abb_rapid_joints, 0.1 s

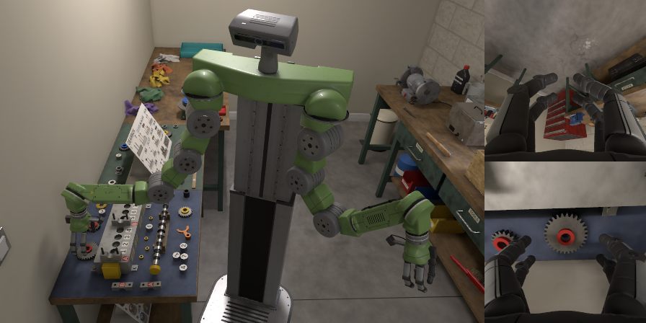R joints 65 20 5 71 143 112 59, 286 -638 871, 2 -6 -100, 94 33 0, 105, tips 18 -60 147, 18 60 147, -18 61 146, -18 -61 147. L joints 62 -10 48 102 108 162 18, 282 568 1123, 18 33 -93, -88 47 0, 23, tips 19 19 147, 18 -20 146, -18 -20 147, -18 20 147. Torso joints 838. Base. Camera 1090 209 2023, -79 -20 -58, -28 96 5
T_ROB_R: MoveAbsJ [64.9,20.2,4.6,70.9,143.2,111.9,59.2], vmax, fine, tool0;
T_ROB_R: g_MoveTo 104.7;
T_ROB_R: Set_thumb [18.5,-60.5,146.9];
T_ROB_R: Set_index [18.4,60.2,146.6];
T_ROB_R: Set_middle [-18.4,60.7,146.5];
T_ROB_R: Set_ring [-18.4,-60.6,146.6];
T_ROB_L: MoveAbsJ [61.7,-9.9,47.6,101.9,108.0,161.8,18.0], vmax, fine, tool0;
T_ROB_L: g_MoveTo 22.9;
T_ROB_L: Set_thumb [18.9,19.2,146.7];
T_ROB_L: Set_index [18.4,-19.7,146.4];
T_ROB_L: Set_middle [-18.4,-19.9,146.8];
T_ROB_L: Set_ring [-18.4,20.2,146.7];
Set_torso [837.7];
Set_base [0.0,0.0,0.0];

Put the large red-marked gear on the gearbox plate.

T_ROB_R: MoveAbsJ [64.9,21.3,2.2,68.0,146.3,105.9,62.0], vmax, fine, tool0;
T_ROB_R: g_MoveTo 104.6;
T_ROB_R: Set_thumb [18.5,-60.3,146.9];
T_ROB_R: Set_index [18.4,60.5,146.2];
T_ROB_R: Set_middle [-18.4,61.0,146.5];
T_ROB_R: Set_ring [-18.4,-60.8,146.8];
T_ROB_L: Set_thumb [18.9,19.0,146.3];
T_ROB_L: Set_index [18.4,-19.1,146.4];
T_ROB_L: Set_middle [-18.4,-19.8,146.9];
T_ROB_L: Set_ring [-18.4,20.5,146.7];
